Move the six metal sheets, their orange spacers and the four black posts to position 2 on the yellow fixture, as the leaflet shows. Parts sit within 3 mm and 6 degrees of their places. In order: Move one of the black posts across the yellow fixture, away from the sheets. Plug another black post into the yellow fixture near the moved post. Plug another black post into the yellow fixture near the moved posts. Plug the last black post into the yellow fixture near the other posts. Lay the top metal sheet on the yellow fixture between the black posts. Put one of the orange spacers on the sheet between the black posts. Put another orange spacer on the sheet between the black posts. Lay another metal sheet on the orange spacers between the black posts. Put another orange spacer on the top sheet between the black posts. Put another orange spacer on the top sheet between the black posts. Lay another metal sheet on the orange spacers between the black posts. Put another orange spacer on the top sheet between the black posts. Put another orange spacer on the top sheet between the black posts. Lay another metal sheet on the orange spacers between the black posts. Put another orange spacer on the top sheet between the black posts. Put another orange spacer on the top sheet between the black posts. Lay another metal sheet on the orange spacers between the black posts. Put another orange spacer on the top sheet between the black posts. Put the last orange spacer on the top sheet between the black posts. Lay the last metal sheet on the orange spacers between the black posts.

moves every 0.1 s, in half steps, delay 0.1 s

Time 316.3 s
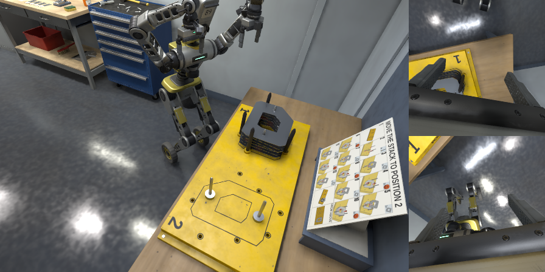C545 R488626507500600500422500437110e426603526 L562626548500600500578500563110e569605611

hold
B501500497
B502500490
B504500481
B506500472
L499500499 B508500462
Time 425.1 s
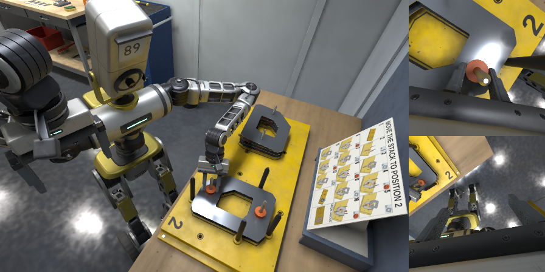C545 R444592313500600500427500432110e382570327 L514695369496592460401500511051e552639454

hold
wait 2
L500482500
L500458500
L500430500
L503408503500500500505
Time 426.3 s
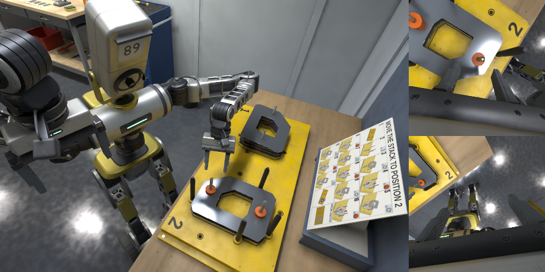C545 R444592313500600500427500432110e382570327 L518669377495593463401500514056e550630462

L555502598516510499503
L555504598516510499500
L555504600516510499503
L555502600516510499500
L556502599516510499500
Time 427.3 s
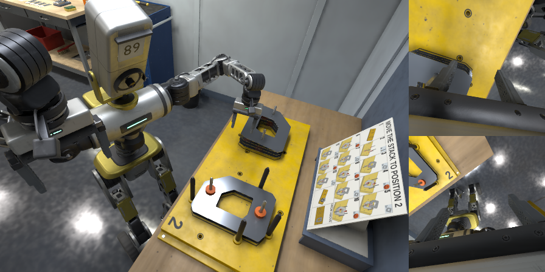C545 R444592313500600500427500432110e382570327 L548668430492599489406496533070e524632500

L556508599516510499500
L555508598516510499500
L551508593513508499504
L541508572510506499500e487486507
L528506548507504499497e490478504
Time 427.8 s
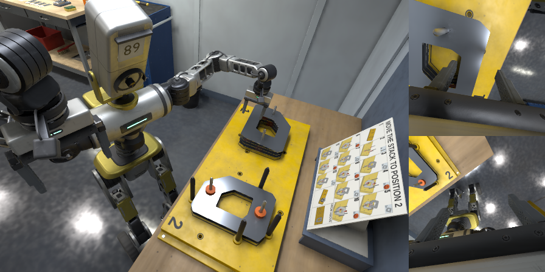C545 R444592313500600500427500432110e382570327 L563670457492600501409492541075e517631506

L516504524
hold
L501500501501500499500
hold
hold
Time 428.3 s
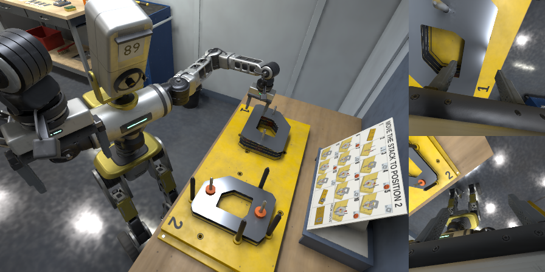C545 R444592313500600500427500432110e382570327 L566671464492600504410491542072e515628506

hold
L501518499503500500500
L503538497
L501564496501500501500
L501580499
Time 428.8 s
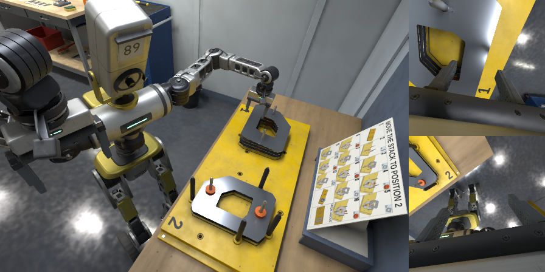C545 R444592313500600500427500432110e382570327 L567676463492600506410490542072e516628506

L500568500
L499544501
L500520500
hold
L500500500
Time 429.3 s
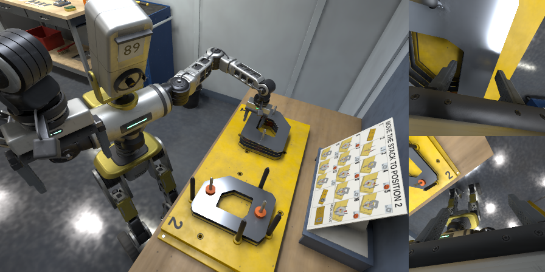C545 R444592313500600500427500432110e382570327 L567690463492599506410490542072e516627506

L500500500500500500468
hold
hold
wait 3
L500480500
L500458500
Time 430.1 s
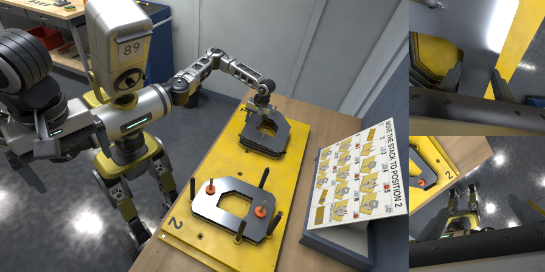C545 R444592313500600500427500432110e382570327 L567690463492599506410490542053e516627506

L500428500e499508501
L499406496499498499500
L494404477500492497500
L487416453500484497500e521482484
L480446424497474494500e530482479
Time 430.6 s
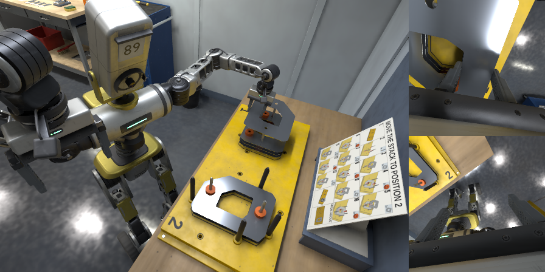C545 R444592313500600500427500432110e382570327 L566670461492600506408491539053e517628505

L475476404496468493500
L475490398496464493500
L473498397496464493500
L472500395496464493500
L470500397496462496500
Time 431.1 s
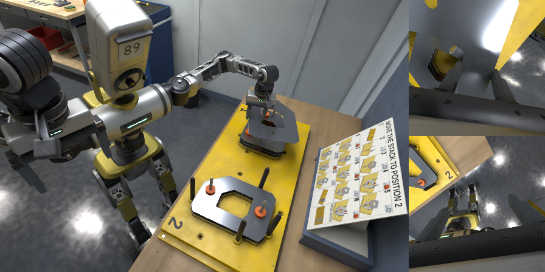C545 R445592313500600500427500432110e382570327 L560662437497600502401497510053e529627497

L472500398497462497500
L472500398499462499500e562520415
L472498395499462499500e557512407
L470498397499464499500
L470500397499464499500e540498401
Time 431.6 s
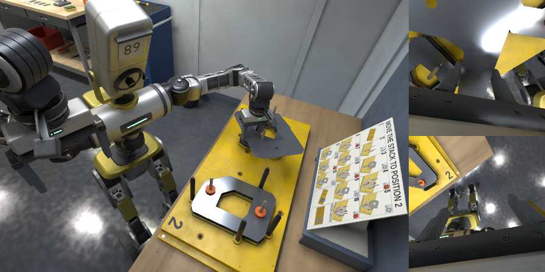C545 R445592313500600500427500432110e382570327 L552662408499600500403499474053e545633475

Re499500501 L470500397500462500500e530480405
L470498397500462500500e521472405
L470498397499462499500e513466405
L470500397499462499500e506472401
L470500400500464500500
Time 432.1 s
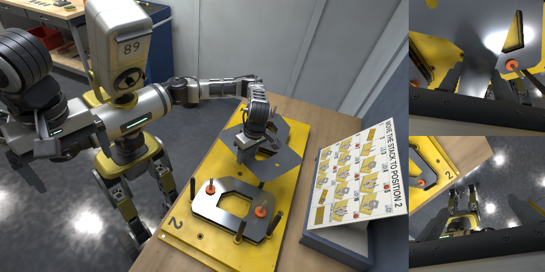C545 R445592313500600500427500432110e382570327 L543662379499600500419499442053e553628448

L469502398500464500500
L470506397500462497500
L472510398500462497500
L472512404499466499500
L480510426499474499500
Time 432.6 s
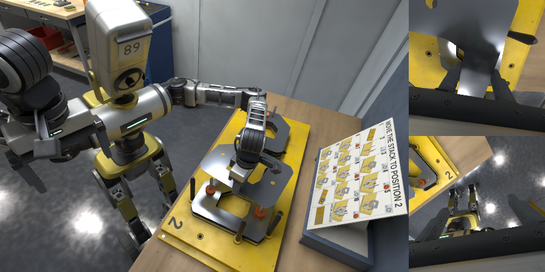C545 R444592313500600500427500432110e382570327 L535664351500600500445500417053e549625420

L487508453500482500500
L494504477
hold
L500498500500500500500
hold
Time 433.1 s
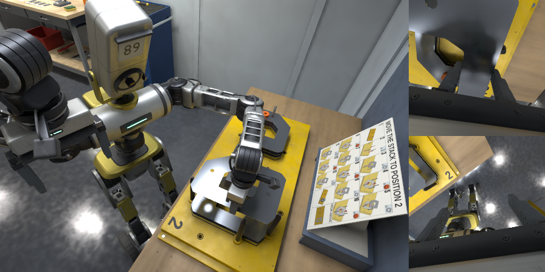C545 R445592313500600500427500432110e382570327 L532666339500600499457499410053e545625409

L501502501
L501514501
L501530504
L501546504503500500500
L501556501
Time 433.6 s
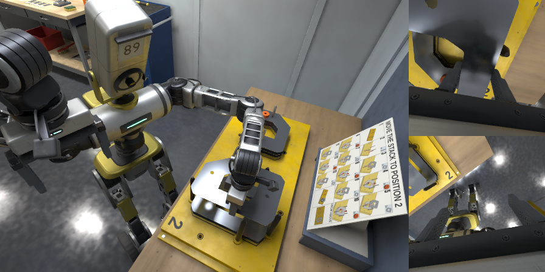C545 R444592313500600500427500432110e382570327 L532671339500600499458499409053e546627409

L500558500501500499500
L499556499
L500564500
L500570500
L499556501
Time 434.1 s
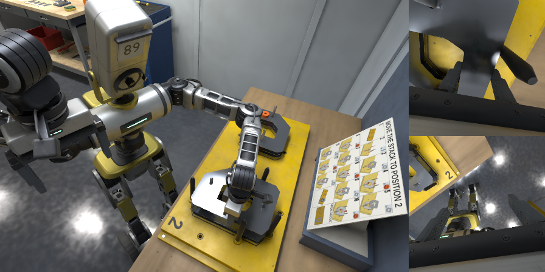C545 R444592313500600500427500432110e382570327 L532688339500600500458500409053e546635410

L500536500500500500517
L500516500
hold
hold
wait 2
L500482500
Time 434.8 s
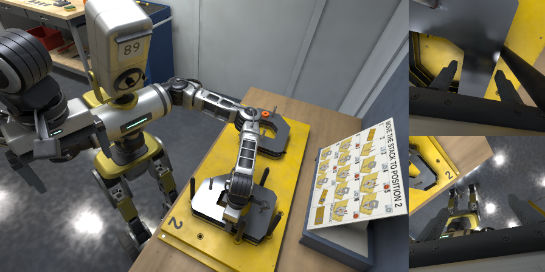C545 R444592313500600500427500432110e382570327 L532695339500600500458500409070e546639410

L500460500
L500432500
L500408500
L500396500
L501398507500500500503
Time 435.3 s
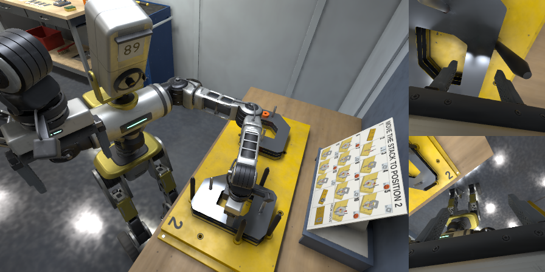C545 R444592313500600500427500432110e382570327 L532681339500600500458500409070e546633410

L514420537497504497500
L528448571496506496494
L537474591496508496500
L538490598496510493500
L538498598496510493500
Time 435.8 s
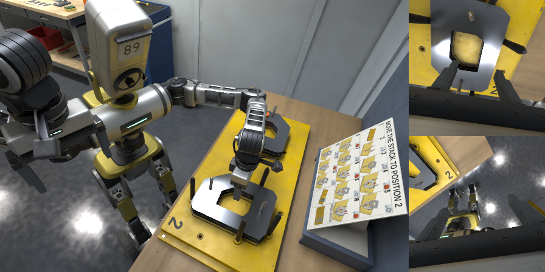C545 R445592313500600500427500432110e382570327 L537662353503600497454499411067e550625423

L540500599496508493500
L541502600496508493500
L538500600494510494496e490504617
L537500599496510496500e480502616
L538500598496508493500
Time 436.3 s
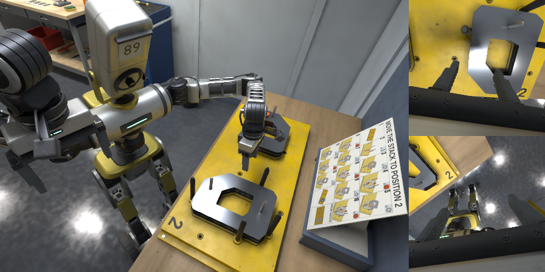C545 R445592313500600500427500432110e382570327 L548662380509599491446497416063e552627454

L540500599496508493500
L540500599496510493497
L538500598496510493507
L538500598494508494500
L537500599494508494500
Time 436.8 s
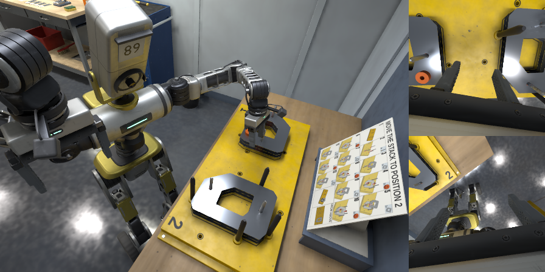C545 R444592313500600500427500432110e382570327 L559661407515598485438497421060e540630484

L538500600496510493500
L540500599496510493500
L538502598496508493497
Re500498500 L538506598496508493500e436512544
L538508598496510493500e445514532
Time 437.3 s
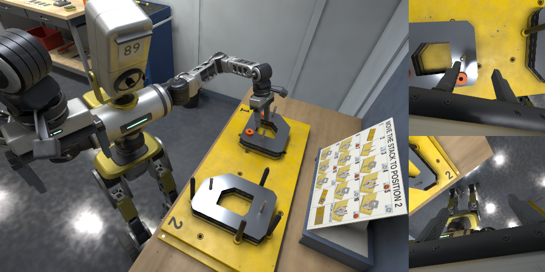C545 R444592313500600500427500432110e382570327 L569662435519596478432497427057e520631504

L538510598496510493500e448512527
L537514599496508493500e458508520
L538516598494508494500e466512514
L537518596496508496500
L535520595497508494500
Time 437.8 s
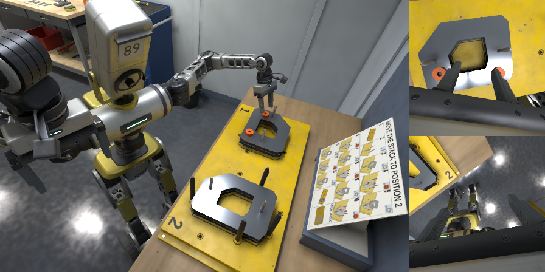C545 R444592313500600500427500432110e382570327 L579665462522593471426497433057e507635511

L534520591497506494500
L527516569497504494500
L517510545499504496500
L507504521e501510499
Le501510499
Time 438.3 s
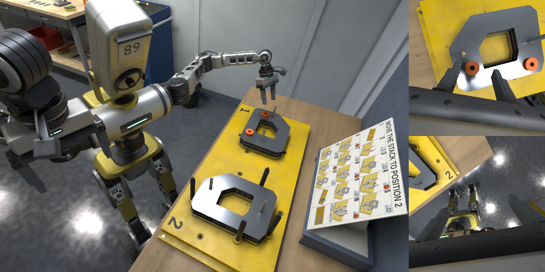C545 R444592313500600500427500432110e382570327 L587669483525591467422498438057e504636511

L501500499
hold
hold
hold
L500510497501500499500
L499524496503498497500
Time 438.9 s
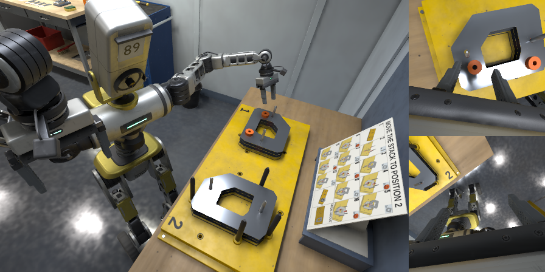C545 R444592313500600500427500432110e382570327 L588670483525591467422499438057e504637511

L499548499
L500566500
L500572500
L499566499
L499546499e497510500
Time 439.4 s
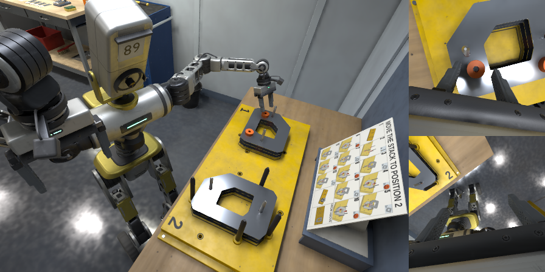C545 R444592313500600500427500432110e382570327 L588683483526591468422500437057e502638512

L500528500e501512499
L501514501
hold
hold
L499498499500500500469
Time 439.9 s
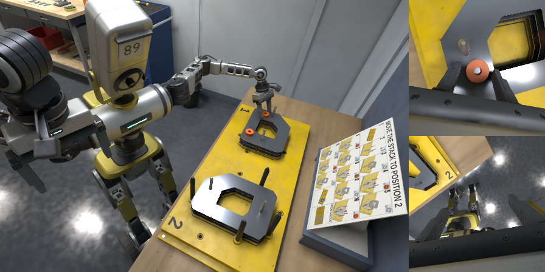C545 R445592313500600500427500432110e382570327 L587691483526591468422500437057e502640512

hold
L500500500
hold
hold
hold
L500480500
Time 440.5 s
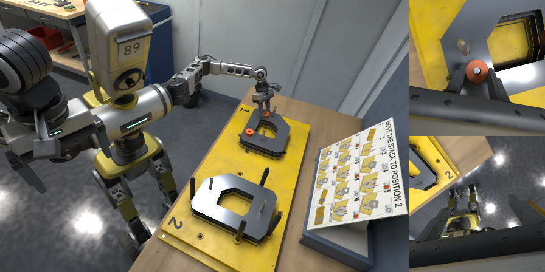C545 R444592313500600500427500432110e382570327 L587691483526591468422500437038e502640512

L500458500
L500428500
L500404497e511488497
L496400482
L492410460500502500500
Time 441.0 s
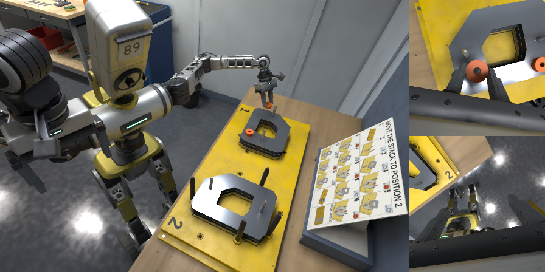C545 R444592313500600500427500432110e382570327 L587673482526591468422500437038e503638512

L486438432500504500500
L480464407500504500500e518496493
L479484394500504500500e524500490
L477494390499504501500e530496487
L476500391499504501500e533496484
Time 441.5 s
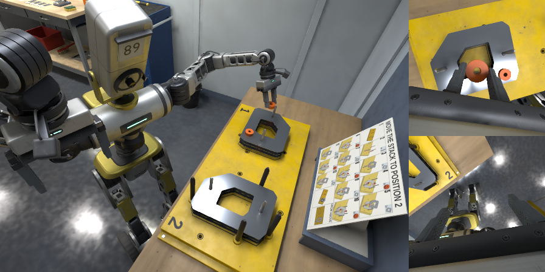C545 R444592313500600500427500432110e382570327 L583661459525591468420501439038e508635510

L476500391500506500500
L477500390
L479500391499504501500
L477500392499504501500
L476500391497504500500
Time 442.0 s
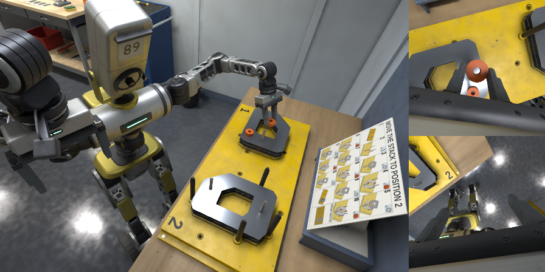C545 R444592313500600500427500432110e382570327 L576661429523591467418500443038e520632503

L476500391499504499500
L476498391500506500500
L477500392
L477500392500504500500
L477500392500504500500
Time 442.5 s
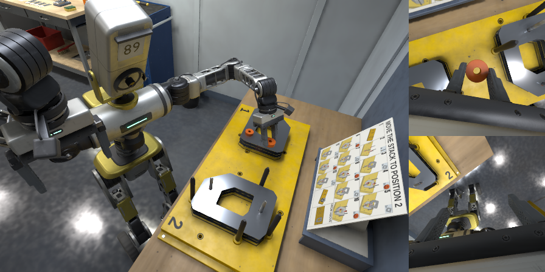C545 R444592313500600500427500432110e382570327 L570661399522591466416500446038e537630487

L477500392499504499500
L476500391497506500500e538486408
L476500391e533486405
L479498391500504500500
L477504392500504500500
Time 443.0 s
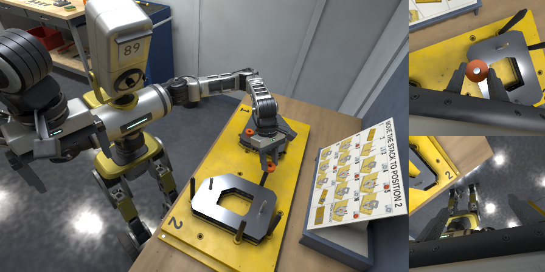C545 R444592313500600500427500432110e382570327 L563661369520591465414500449038e550628461

L479520400499504499500
L480536412499504499500
L487542445
L496540476
L501524496
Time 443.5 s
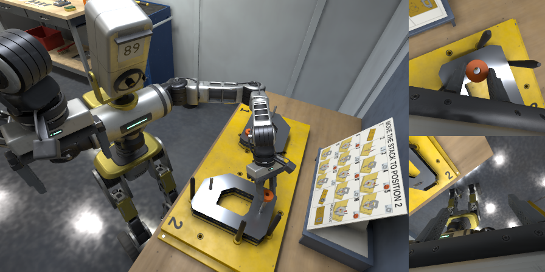C545 R444592313500600500427500432110e382570327 L558668347520591465412500452038e553629438

hold
hold
hold
L500512500
L501526501
L501538501
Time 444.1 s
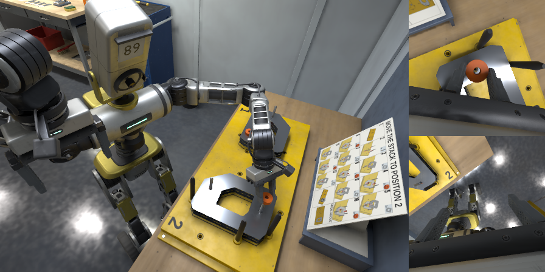C545 R444592313500600500427500432110e382570327 L559671347520591464412500452038e553631438

L500548500
L500562500
L500568500
L500556500
L500536500500500500514
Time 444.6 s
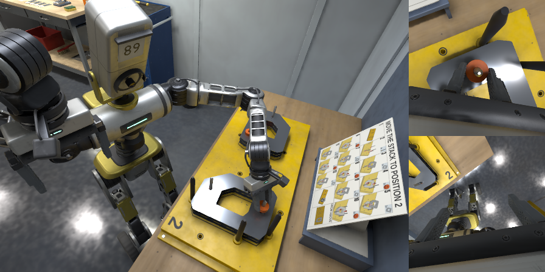C545 R444592313500600500427500432110e382570327 L559686347520591464412500452038e553637439

L500516500
hold
hold
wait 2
L500482500e501484501
L500458500
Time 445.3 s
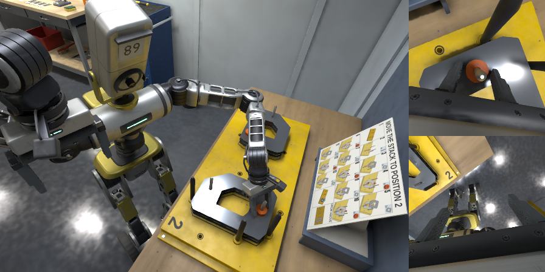C545 R444592313500600500427500432110e382570327 L559691347520591464412500452052e553639439

L500430500
L500408503
L500398508500502500500
L500406523500504500500
L501436558500506500500
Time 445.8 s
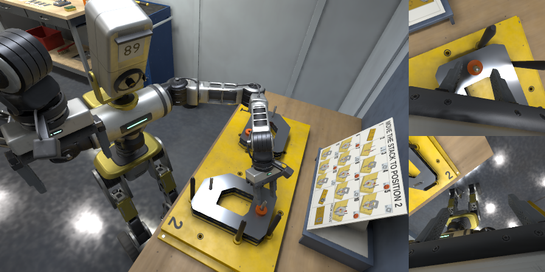C545 R444592313500600500427500432110e382570327 L559671348520591464412500452052e553630439

L503466591500508500504
L504486606501510501500
L503498607501512501500
L503504607501512501500
L503502607500512500500
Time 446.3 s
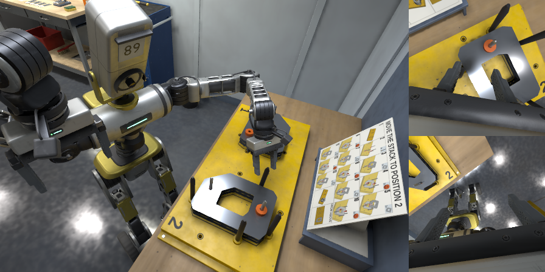C545 R444592313500600500427500432110e382570327 L559661371517591462408500460056e550629461

L503502607500512500500
L503502607501512501503
L504504609501512501500
L503504610501510501500
L501508609500510500496
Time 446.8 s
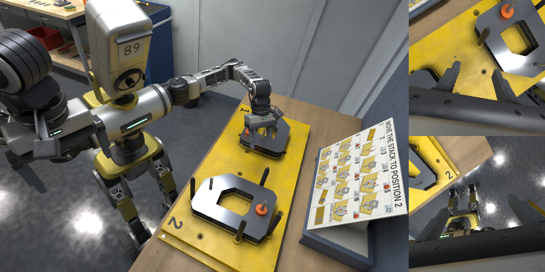C545 R444592313500600500427500432110e382570327 L560661400512591461405500470059e536630489

L503512607500510500497e421510568
Re501502501 L504516606501510501500e422514555
L503520605501510501500e424514545
L503524602500510500500e424510540
L503526596501510499500e432510531
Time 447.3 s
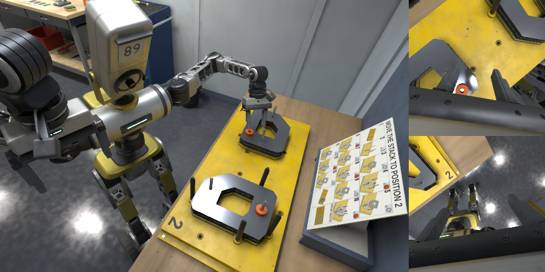C545 R445592313500600500427500432110e382570327 L561665430508591459402499479056e513633507

L501522575
L501516549501504501500
L501508524
hold
hold
